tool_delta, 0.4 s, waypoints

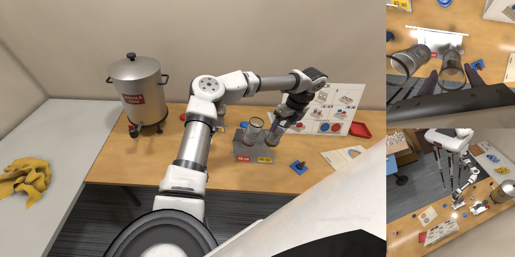R 378 478 439, -1 100 0, 96 1 29, 64. Base. Camera 704, 0 74 67, 100 0 0

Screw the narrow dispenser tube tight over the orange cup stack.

R500500501500500395500 B500500500
